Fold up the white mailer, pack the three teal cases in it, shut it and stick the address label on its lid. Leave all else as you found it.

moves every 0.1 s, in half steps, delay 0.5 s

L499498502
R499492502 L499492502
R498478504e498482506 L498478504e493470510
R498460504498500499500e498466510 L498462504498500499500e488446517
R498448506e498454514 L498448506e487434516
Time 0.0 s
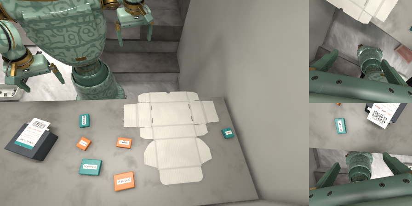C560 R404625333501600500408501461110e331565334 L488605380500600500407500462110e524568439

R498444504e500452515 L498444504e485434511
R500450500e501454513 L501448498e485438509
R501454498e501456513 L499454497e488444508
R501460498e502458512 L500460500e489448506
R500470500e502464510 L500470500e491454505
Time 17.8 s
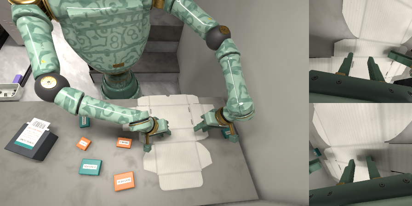C560 R527667302557582505418557493030e428600315 L561656305460591497409460494038e570591376

R497498501 L496532499
R491482501499500502520
R475460498498500514500 L502504501500500500500
R460446497497500529522
R452464496498500536500
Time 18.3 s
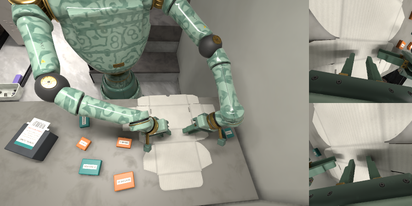C560 R527667302557582505418557493030e428600315 L549666305443582496418443494030e564601374

R450488497498500538514
R448500496497500540500
R446506495497500540512
R444520495497500540500
R446534495497500535500
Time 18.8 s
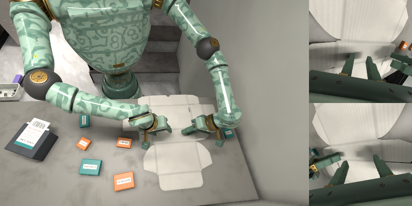C560 R520659302542591503410542492064e427589312 L550667304442582495419442494030e563601374

R467548497499500523500
R492552499
R508536501
R514518502
R519506501
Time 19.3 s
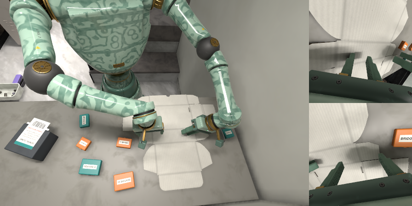C560 R505663300509600500401509492090e433585313 L550667304442582495419442494029e563601374

R523502503
R521498502499500497500
R514490502500500496495
R510478502500500489500e484480487
R509466504501500481487e467472476
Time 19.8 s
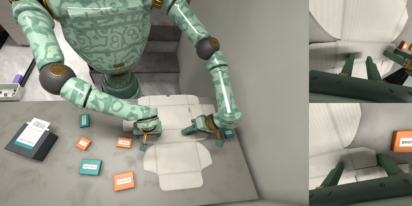C560 R506671301504600501400504492090e438590317 L549667304443582495418442494030e563601374

R507456503502500473500 L493504501
R508450501505500467482
R513450501504500463500
R523456503504500463482
R542474504504500463500
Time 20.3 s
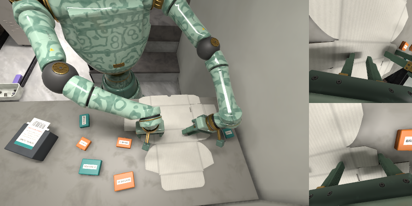C560 R509667301510600500401510492074e437588316 L550667304443582495418443494030e563601374

R558496506504500463492
R561524505502500468500
R554546505502500475500
R535556503500500483500
R516552502500500494500
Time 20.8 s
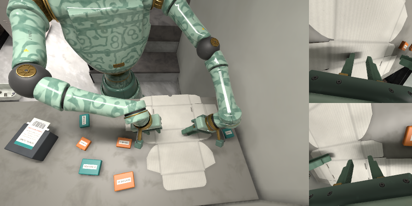C560 R514656301541591503409541493038e423586310 L550667304443582495418443494030e563601374

R506532502
R502512501
hold
hold
L504492500
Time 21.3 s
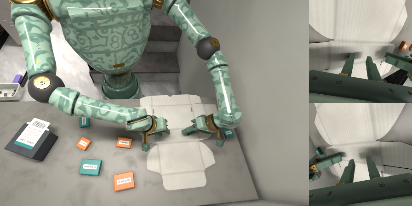C560 R526666302557582505418557493030e426600314 L550667304443582495418443494030e563601374

L513478501501498498520
L529460503502498486500
L543450505503498471517
L550464505503500465500
L550488505502500462514
L552502504502500462500
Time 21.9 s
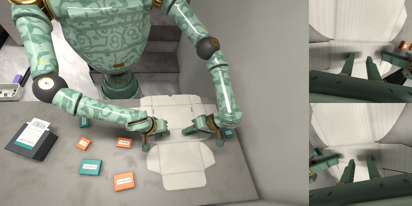C560 R526667302557582505418557494030e427600314 L551666304443582495418443494047e564600374

L555506503504500463511
L554522505504500463500
L551538503503500465500
L532550502503500477500
L508550501
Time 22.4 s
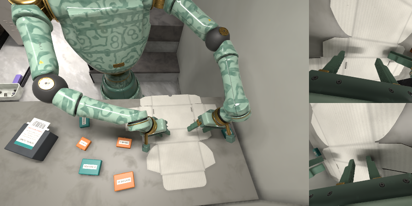C560 R526667302557582505418557493030e427600315 L564659305472596497404471492078e571591377

L492536499
L486518498
L481506499
L478502500
L481496499
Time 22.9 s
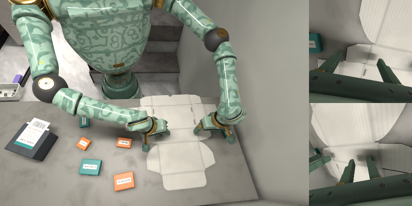C560 R526667302557582505418557493030e427600314 L573669306495600500400495492089e568594375

L484490498499500504496
L486480497498500510500
L486470497499500519486
L486458497497502529500
L486450498497502535481
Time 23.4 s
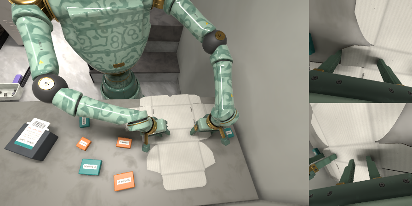C560 R526667302557582505418557493030e427600314 L571671306496600500400496492091e568594375

L481450499496500537500
L473458498498500538482
L458474496497500540500
L444494495498500538491
L439522495498500532500
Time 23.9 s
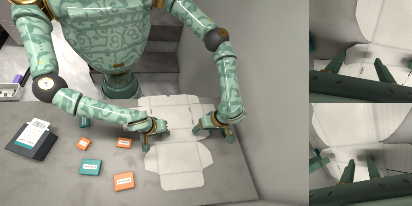C560 R526667302557582504418557493030e427600314 L569662306479598498402479492056e570592377

L446546495498500525500
L465556497498500516500
L483552500
L496532500
L500512500
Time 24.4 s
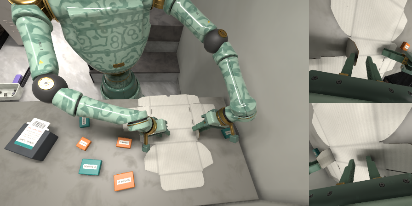C560 R526667302557582505418557493030e427600314 L557658305449586496415448493029e568596376

hold
hold
R508496501500498500500
R511482500501496503520
R494462498500496515500e512458492
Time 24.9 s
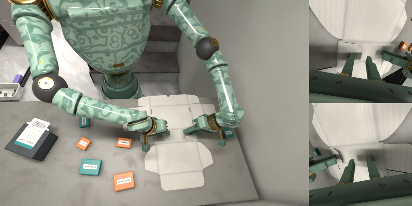C560 R526667302557582504418557493030e427600315 L552667304442582495419442494029e563602374

R467452495497498529517e508434486
R451466493496500537500
R449490492498500538514
R449502492497500540500
R445506493495500539512
R443520492495502539500
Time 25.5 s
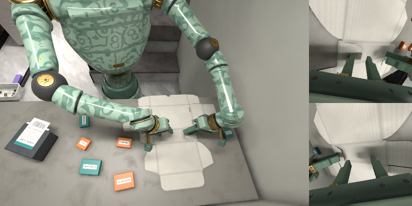C560 R524660302548588505413548491064e429593313 L552667304442582495419442493028e563602374

R445538493496502537500
R469548496497500523500
R493550497
R508538501501500503500
R515520500
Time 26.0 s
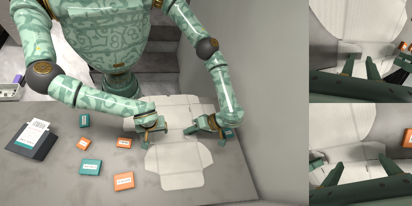C560 R509661300516599501402516490090e433585314 L552667304442582495419442493029e563602374

R521506502
R523502501
R519498501
R514490502500500496495
R512478503500500489500
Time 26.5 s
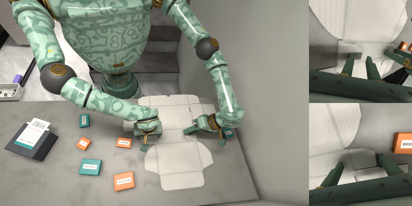C560 R507670300504600501401505490091e439591318 L552667304442582495419442493029e563602374

R512468503501500481486
R514456503503500471500e449470466
R519450506506498464480
R525450508505498461500
R539462511506500459481
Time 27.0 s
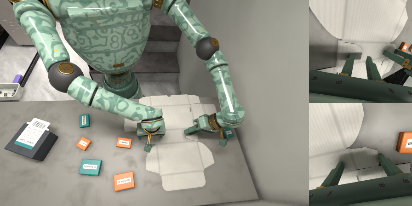C560 R509669300505600500401505490088e440590318 L552667304443582494418443493029e563602374

R554478511506500457500
R567508510506500457491
R567540510506500464500
R555566509504500474500
R538556502501500481500
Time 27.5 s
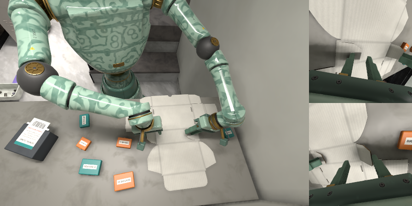C560 R512655300532595502406532490039e426584311 L553666305444583494417444493030e563601374

R519550501
R506532500
R503516499
hold
hold
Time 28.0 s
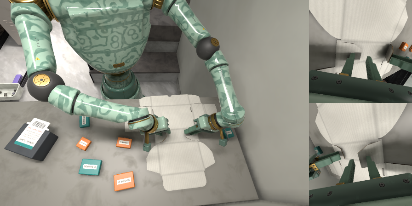C560 R527664302556583506418556491030e428598314 L553667304443582494418443493029e563602374

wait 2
Le492520499
Le487528501
L492510499e485528500
Le483526500
Le483526500
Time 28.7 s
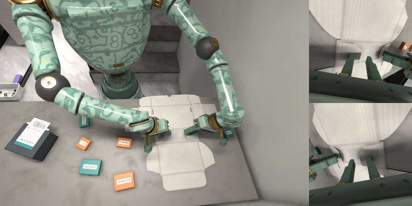C560 R527666302557582506418557491029e428600315 L553667304444582494418443493029e563602374

Le482526497
Le482524497
Le480522496
Le478522495
hold
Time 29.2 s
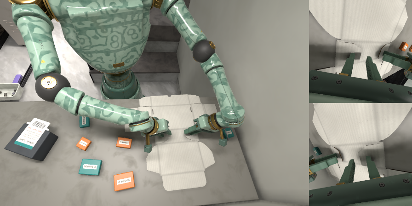C560 R527666302557582506418557492030e428600315 L553667305444582495418443493030e560607374

hold
hold
R503470499500500500500 L492464499
R503430499e492452482 L491424501502500501504
R504416501500500500500e494440483 L500410504500500496500e522492515
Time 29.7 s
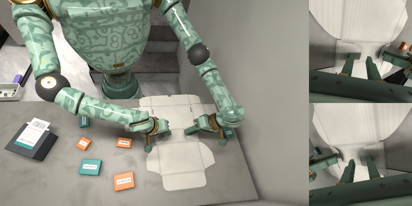C560 R527666302557582506418557492030e428600315 L552667305444582495418443493029e557612373

R499432513499500502500e496454490 L507426516499500491511
R497454540e491464490 L528448542502500486500
R495470567 L547464571502500479511
R491484587 L551480587503500475500
R490490595 L545490591504500474511
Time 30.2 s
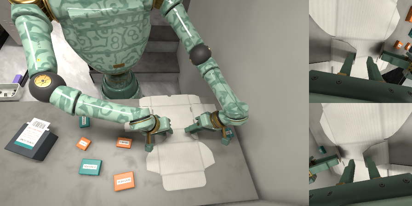C560 R528655302556583506418556492030e427592312 L552655304445583495417445493034e560611376

R489498592502500501500 L537502590504500474500
R489502586 L531512588504500474512
R490508584 L526520590503500471500
R490512584 L523526593503502471511e523506587
R492516585 L516536593505500472500
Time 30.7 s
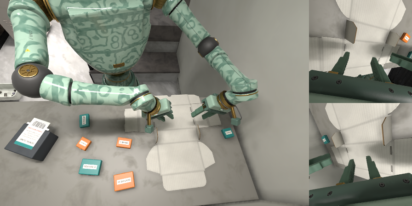C560 R526647319556583505418556491030e425584310 L562646322462593496408462492067e573612393

R492518579 L512540589504500474500
R493514549 L505526556502500484500
R497506518
L499502502
hold
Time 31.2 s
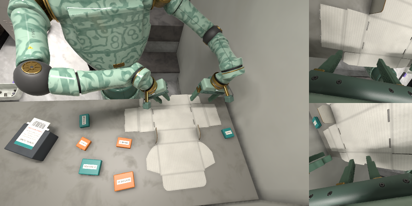C560 R524649342556583505418556492030e429584312 L569652345487599498401487492090e581613417

R500506500e504498501 L499506502
R506546500e506528507 L497532503
R513584501499498497500e508564516 L494562504
R510586502e504566517 L494570504500498500500
R502560501501500498500e499546513 L493558501
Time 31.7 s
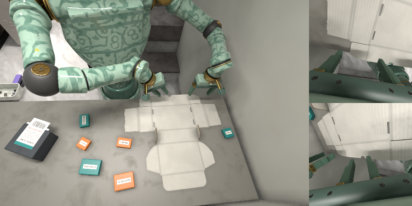C560 R523651348556583506418556492030e430586313 L569656353495600499401494492090e582613424

R497532501e498524506 L489536500
Re499512502 L486518498
L484508498
L477504497
L477498497
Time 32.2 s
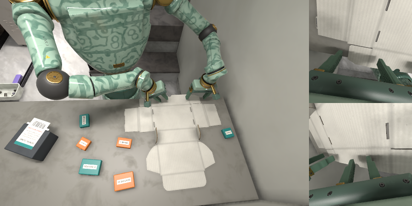C560 R525667348557582506418557491029e432597316 L568669353494600500401494491090e578620425

L486492498498500506496
L486478498497502512500
L484468498499502519482
L482458497497500529500e507486503
L479454498496500537464e509486506
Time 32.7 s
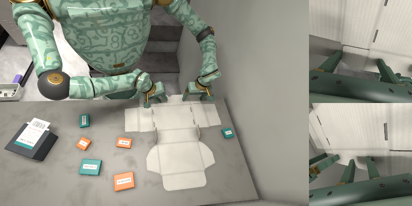C560 R525667348557582506419557491029e432597315 L565671353497600500400497491091e577622424

L475454498496502542500e509486506
L458466496497502544466
L442488494497502544500
L429510493497502544491
L429540493497500540500
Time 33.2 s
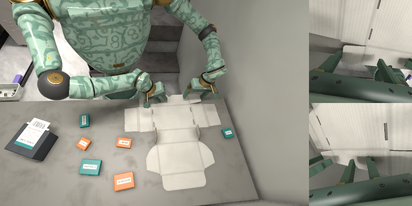C560 R525667348557582506418557491030e432597316 L565662353482598497402482490072e580617426

L444562495499500530500
L464554494497500518500e467546502
R503512499 L484548498e471536501
R500500500 L496530500
R492484499499500502521 L500514500
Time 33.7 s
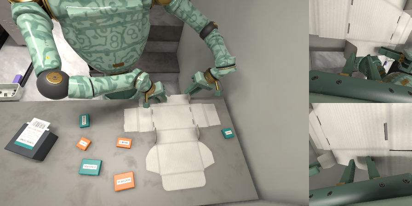C560 R524667348557582506418557491029e432597316 L551658352449586496414449492030e578619426

R475462497498500514500
R462448493498500527526
R455466495497500535500
R450490495497500540514
R448500494497500540500
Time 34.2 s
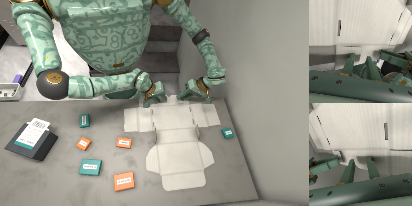C560 R524666348556583506418556491038e431596315 L546667352442581494419442493028e573626426

R447504492495500539512
R445520493495500539500
R447536494496502537500
R467548495499500523500
R493550497501500509500
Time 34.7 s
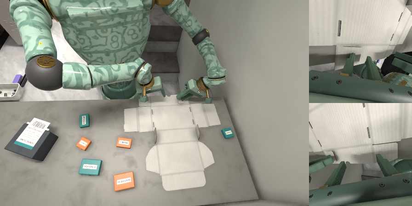C560 R512659347529596503405529490078e435579314 L546667351442581494419442493028e573626426

R509538499
R515520500
R521506502
R529506503
R525500502
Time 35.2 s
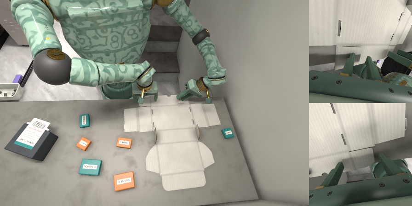C560 R502669346505600501401505490090e440580317 L546667351442582494419442493028e573626426

R519492501500500494495
R517480500501500487500
R516468502501500481484
R516456502503500471500
R525450503505500461480
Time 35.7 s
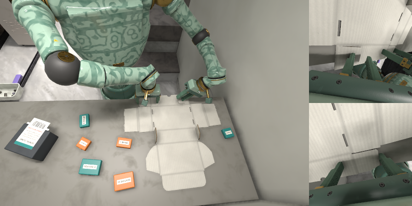C560 R505670346503600500401503490092e444583320 L547667351443582494418443493029e573626426

R528452505506500457500
R543464506506500457480
R555482507506500457500
R570508509506500457491e484558496
R568542508504500463500e498580506
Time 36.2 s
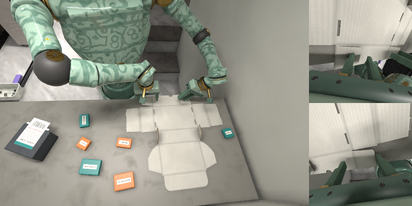C560 R505662346519598501402519490058e436578315 L549666351445584494417445493031e574625426

R555568507503500471500e503594514
R539558505502500479500e503572514
R518548503e501550513
R506532500
hold
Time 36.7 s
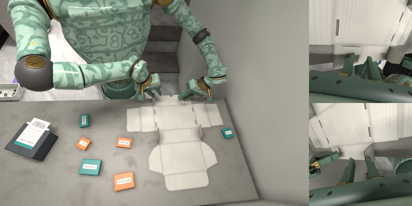C560 R518658348550587505414550491030e430585312 L548667351444583494417444493029e574626426

hold
hold
R513468501502500501500 L494464500
R521426502501500503500 L496420500502502501500
R522414500497498501500 L503412499497506497500
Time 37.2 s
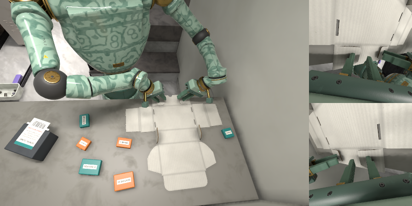C560 R523666348557582505419557491029e431595315 L548667351444583494418444493029e573626426

R513438501493492501500 L506436502494512493506
R509464493486476503500 L513462501489526489500e510486487
R509482484477462504500 L519478501482538486505
R507490481475456503500 L525488502478544485500
R507492481473456502500 L529490503479546483505
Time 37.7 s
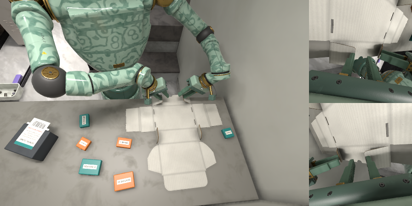C560 R526655348556583506418556491030e433587314 L547655351445583495417444495030e578619425

R508494480473456504500 L529492503480546481500
R510496476473456504500e514484508 L527496502480544481505
R510498474473456504500 L523498503479544483500e493510497
R512498477474456505500 L518500503479546483507e492514499
R515500478476454506500 L516502504483548482500e494510493
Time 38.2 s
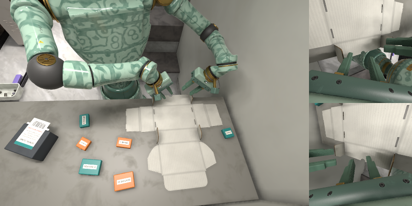C560 R529649345551586506425548455030e436579315 L553648351454589498415457531046e580616423

R521502480476454506500 L513504505488548482507e496504490
R529506482478454506500 L511504504490548481500e496504490
R535506484478454506500 L511506504490548481506e499500493
R540510486478452506500 L510510502492548482500e505494498
R546510486478452506500 L510512502492548484507e502498501
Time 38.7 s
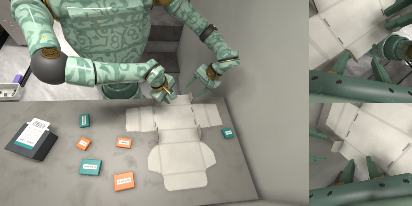C560 R532648338545589505450530419030e440577317 L559648352468595498433479571058e579618422

R553512487476454506500 L508512501490548483500e497506503
R550512488479456504500 L506512502490546483500e496506505
R531508493486472503500 L503508503494530489500e499502504
hold
L498500499
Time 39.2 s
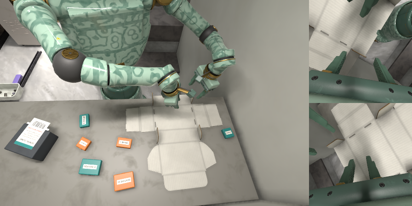C560 R542651334537593506489510401030e451583325 L562650353483599501469494595078e579618420

hold
L498498499
R491500494 L491498494500500500500 B500501503
R482500486500504500500 L484500485500504500500 B500503508
R474498479500506500500 L477500478500506500500 B500505513
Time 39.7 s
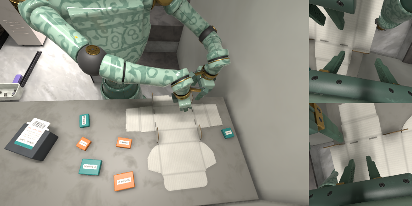C560 R548653332534594504510500401030e459587333 L563652353491600499491500600078e578619421

R469498476500506500500 L474500474500506500500 B501507516
R466500477500506500500 L472500475500506500500 B501507517
R471500481500506500500 L476498476500506500500 B501506515
R480500486 L482498483 B500504510
R488500492500502500500 L490498493
